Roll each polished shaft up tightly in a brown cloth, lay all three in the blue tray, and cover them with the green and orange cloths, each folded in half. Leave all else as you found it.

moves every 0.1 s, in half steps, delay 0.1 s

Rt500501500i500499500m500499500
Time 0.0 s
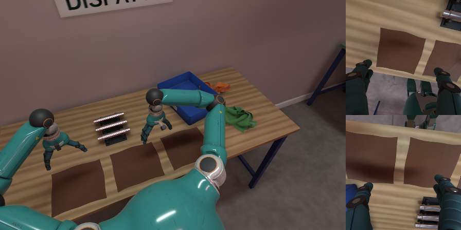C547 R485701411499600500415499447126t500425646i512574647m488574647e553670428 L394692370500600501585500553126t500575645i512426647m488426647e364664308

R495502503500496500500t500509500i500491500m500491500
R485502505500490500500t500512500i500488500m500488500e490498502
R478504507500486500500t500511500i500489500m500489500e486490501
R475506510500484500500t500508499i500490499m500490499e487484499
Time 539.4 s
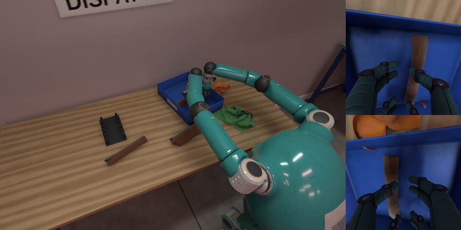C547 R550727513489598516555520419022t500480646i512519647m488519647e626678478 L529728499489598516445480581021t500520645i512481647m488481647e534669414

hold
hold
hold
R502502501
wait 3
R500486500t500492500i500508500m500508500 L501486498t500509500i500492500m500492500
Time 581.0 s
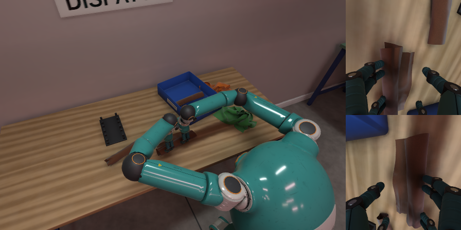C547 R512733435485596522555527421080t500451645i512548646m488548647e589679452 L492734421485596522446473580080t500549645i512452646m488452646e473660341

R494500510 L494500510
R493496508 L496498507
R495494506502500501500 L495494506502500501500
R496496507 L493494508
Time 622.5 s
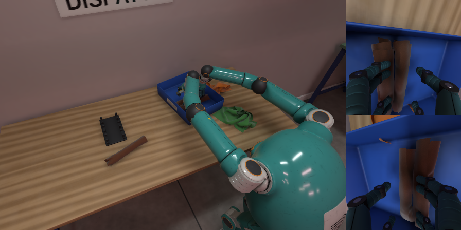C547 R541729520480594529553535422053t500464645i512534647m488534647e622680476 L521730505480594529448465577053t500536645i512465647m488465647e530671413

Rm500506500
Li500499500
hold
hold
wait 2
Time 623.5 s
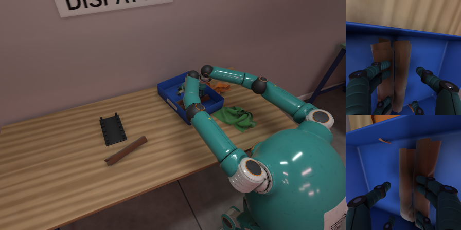C547 R541728520480594529553535422054t500464645i512534647m488537647e622679476 L521729505480594529448465577054t500536645i512465647m488465647e529670413

R501476498498500499500m500499500 L501474498i500501500
R503474497497500497500m500496499 L504474498498500499500m500501500
R504472493497500497500 L504474493497500497500
R509472487495500496500m500497500 L509472487495500496500
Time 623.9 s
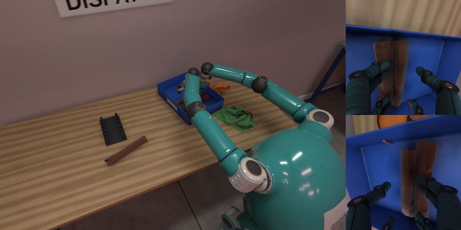C547 R541723519481594528553533422054t500464645i512534647m488537647e621676476 L521724505481594528447466578053t500536645i512465647m488465647e530667413

R514470481494500495500m500498500 L513470479493500496500
R518472476493500496500 L517470475493500496500
R521474470493500496500 L519474472494500495500
R521480468494500495500 L521480470494500495500
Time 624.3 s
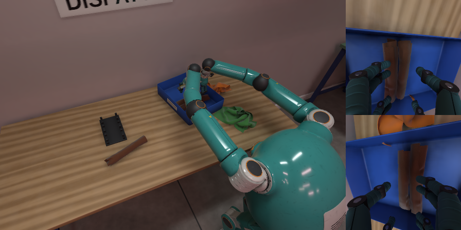C547 R545717514484596523554528421053t500464645i512534647m488535646e624673478 L524717500484596524446471579053t500536645i512465647m488465647e528663411

R519486469494500495500e518486510 L522486469491500495500
R521490470491500495500 L522490469491500495500
R524492470491500495500 L519492469494500495500
R522494469491500495500 L521492468494500495500
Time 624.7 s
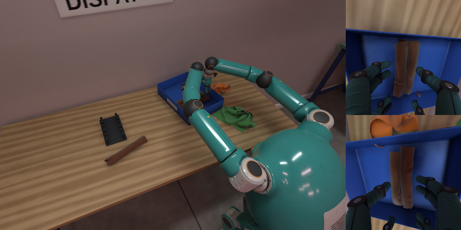C547 R549714507487597518555522420053t500464645i512534647m488535646e628671480 L529715493487597519445477581053t500536645i512465647m488465647e524660407

R521496468494500495500 L521494468491500495500
R521496468494500495500 L522494469491500495500
R521496470493502496500 L521496470494500495500
R521498470493500496500 L521498470495500496500
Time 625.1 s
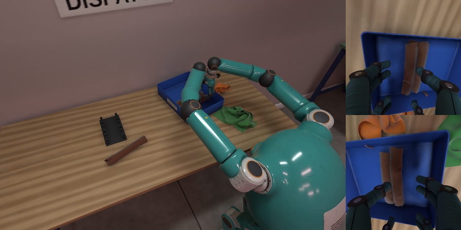C547 R554713500491599514556517419053t500464645i512534647m488535646e632671482 L534713486491599514444483581053t500536645i512465647m488465647e522658404

R519500472494500495500 L518498473494500498500e494486489
R517500475495500496500 L518498476494500498500
R516498479495500496500 L514500478495500496500
R513498482 L512500481495500496500
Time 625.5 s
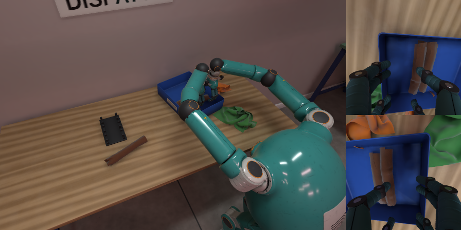C547 R558712495494599510556512418053t500464645i512534647m488535646e634672483 L538713480493599510444487582053t500536645i512465647m488465647e520656402

R509500487496500499500 L510500485
R505502491 L507500492
hold
hold
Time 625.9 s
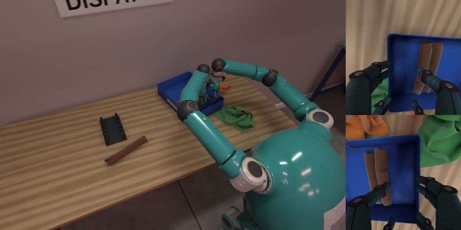C547 R560712492494599508556510418053t500464645i512534647m488535646e635672484 L539713478494599509444489582053t500536645i512465647m488465647e519655401

R500500500
hold
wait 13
B500503500
B500506500
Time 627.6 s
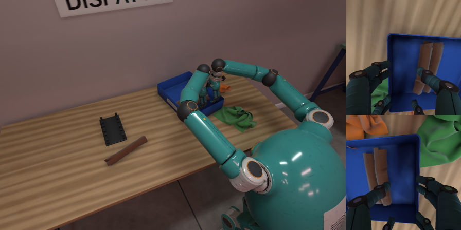C547 R560712492494600508556510418053t500464645i512534647m488535646e635672483 L539713478494599509444490582053t500536645i512465647m488465647e519655401

B500509500
B500511500
B500514500
B501517500
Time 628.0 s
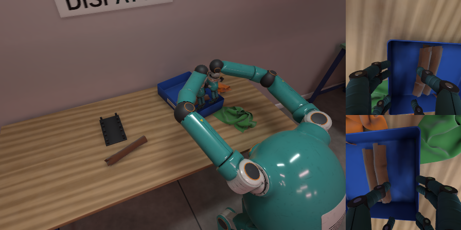C547 R556712489494600508556510418053t500464645i512534647m488535646e631672481 L535713475494599509444490582053t500536645i512465647m488465647e515655398

B501520500
B500523500
B500525500
B500527500
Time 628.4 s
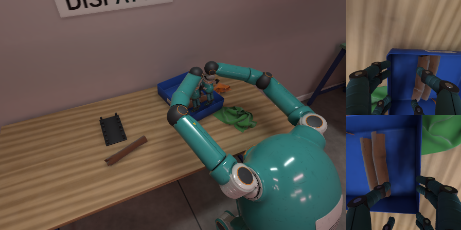C547 R547712484494600508556510418053t500464645i512534647m488535646e623672476 L527713470494599509444490582053t500536645i512465647m488465647e507655393

B501529500
B501532500
B501533500
B500535500
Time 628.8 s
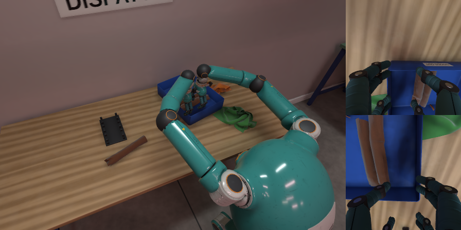C547 R537712478494600508556510418053t500464645i512534647m488535646e615672470 L517713464494599509444490582053t500536645i512465647m488465647e498655388

B500536500
B501537500
B501538500
B501539500
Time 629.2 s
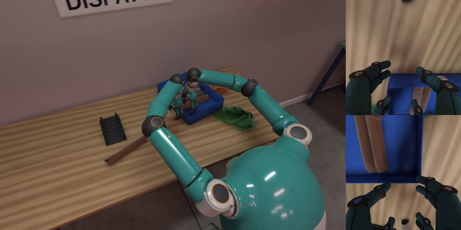C547 R522712468494600508556510418053t500464645i512534647m488535646e598672460 L502713454494599509444490582053t500536645i512465647m488465647e482655377

B501540500
B501539500
B500540500
B500539500
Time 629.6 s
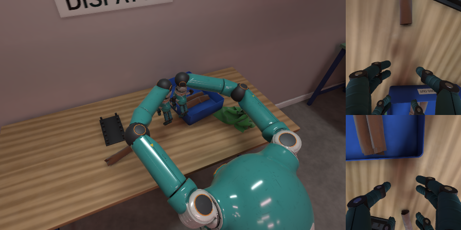C547 R508712459494600508556510418053t500464645i512534647m488535646e584672450 L487713444494599509444490582053t500536645i512465647m488465647e467655368

B501539500
B501538500
B501538500
B501537500
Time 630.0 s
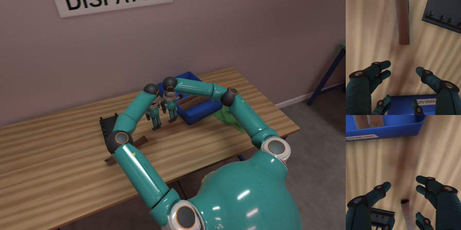C547 R494712449494600508556510418053t500464645i512534647m488535646e569672441 L473713435494599509444490582053t500536645i512465647m488465647e453655359

B501535500
B500533500
B500531500
B501529500
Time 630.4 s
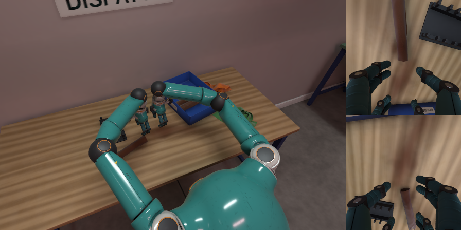C547 R481712441494600508556510418053t500464645i512534647m488535646e557672433 L461713427494599509444490582053t500536645i512465647m488465647e441655351

B501527500
B500525499
B500523499
B500521500
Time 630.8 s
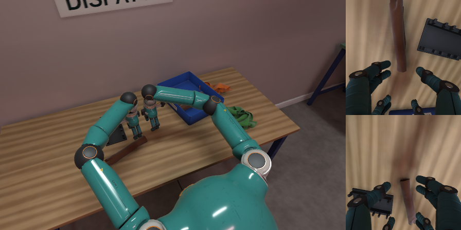C547 R472712435494600508556510418053t500464645i512534647m488535646e548672427 L452713421494599509444490582053t500536645i512465647m488465647e432655345

B501517501
B501514500
B500512500
B500509500
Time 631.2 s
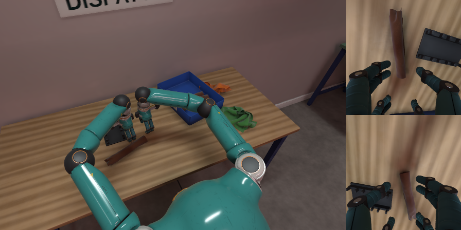C547 R467712432494600508556510418053t500464645i512534647m488535646e543672424 L447713418494599509444490582053t500536645i512465647m488465647e427655342

B500506500
hold
hold
hold
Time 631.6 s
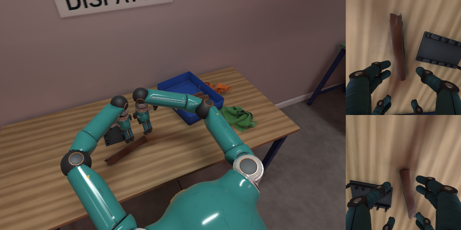C547 R465712431494600508556510418053t500464645i512534647m488535646e541672423 L445713417494599509444490582053t500536645i512465647m488465647e425655340

hold
hold
R493502496t500498500i500502500m500502500 L494502495t500502500i500498500m500498500
R485502492498498499500t500493500i500507500m500506500 L486504488498498499500t500506500i500494500m500494500
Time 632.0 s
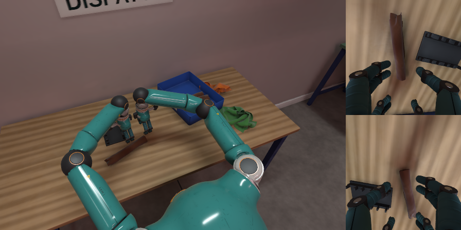C547 R465712431494600508556510418053t500464645i512534647m488535646e541672423 L445713417494599509444490582053t500536645i512465647m488465647e425655340

R478504486498496499500 L480506483498496499500t500506500
R472506483498494499500i500505500 L477508480498494499500i500495500
R471510482498494499500 L474510478497494497500
R471512482498494499500 L474512478497492497500
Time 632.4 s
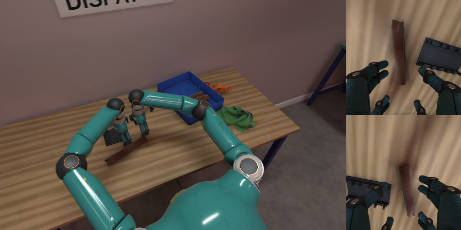C547 R460714427495600506559508420066t500458645i512541647m488540646e535673420 L440715412495600507441492580064t500541645i512460647m488460647e420656336

R472516483498492499500 L476516479497492497500
R474518485497492497500 L479520479497492497500
R478520486497492497500 L482522481497492497500
R482522490497492497500 L486524485496492499500
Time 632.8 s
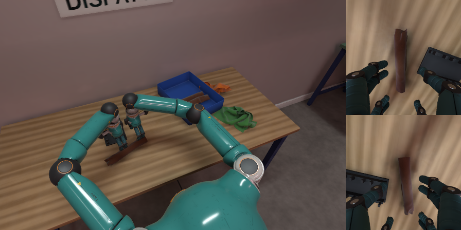C547 R454718424497600504564505423066t500458645i512541647m488540646e529674416 L435719408497600505436494576065t500542645i512459647m488460647e417658333

R491524495498494499500 L492526491496494499500
R497526497498496499500 L498526496497496497500
R500528500497498497500 L501528498497498497500
R500530500 L501530498497500497500
